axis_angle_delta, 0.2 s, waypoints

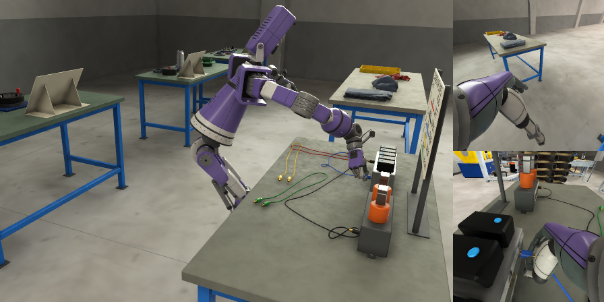R 498 -542 39, 45 -22 -87, -59 -80 -11, 3, tips 16 34 105, 19 58 107, 7 45 63, -11 43 56. L 437 413 179, 35 -35 -87, -71 -70 0, 96, tips 15 12 123, 21 -106 124, 4 -106 125, -13 -107 122. Base. Camera -315 -2019 739, 12 93 -35, 99 -12 3

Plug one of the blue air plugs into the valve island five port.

right position: 0.8 -0.5 0.0; rotation: 0.07 0.01 -1.00 0.7; gripper: 0.0; thumb: 0.5 1.5 -0.8; index: 0.3 -1.6 -0.9; middle: 0.0 0.0 0.0; ring: 0.0 0.0 0.0
left position: 0.1 -0.1 0.0; rotation: 0.64 0.76 -0.08 0.1
base: 0.0 0.0 0.0
